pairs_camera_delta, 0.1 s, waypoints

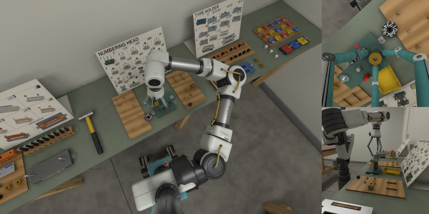R -25 -18 801, 0 36 93, -78 -58 23, 36, tips 0 -24 200, 21 12 199, -21 12 200. Camera 867, 0 -36 -93

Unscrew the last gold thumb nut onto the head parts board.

position x=+0 y=+1 z=+0 rotation rx=+0.0 ry=+17.0 rz=+44.5 grip=+3 thumb thumb_x=+0 thumb_y=-2 thumb_z=+0 index index_x=+1 index_y=+0 index_z=+1 middle middle_x=-1 middle_y=+1 middle_z=+0
